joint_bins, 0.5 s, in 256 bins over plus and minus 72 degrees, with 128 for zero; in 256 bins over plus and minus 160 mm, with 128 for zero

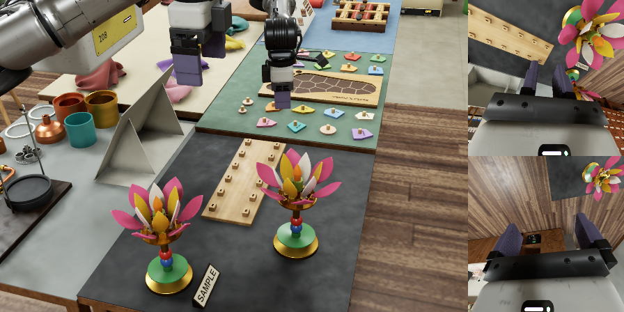R joints 111 64 -86 101 104 -110 40, 469 -388 650, 0 0 -100, 0 100 0, 94. L joints 73 26 -85 102 73 -90 -89, 490 59 358, 3 0 -100, 26 -97 1, 28. Torso joints 555. Base. Camera 761 -1086 975, -28 78 -55, 95 31 -5

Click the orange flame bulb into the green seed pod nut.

128 128 128 128 128 128 128 255 127 129 128 130 128 128 128 75 128 128 128 128
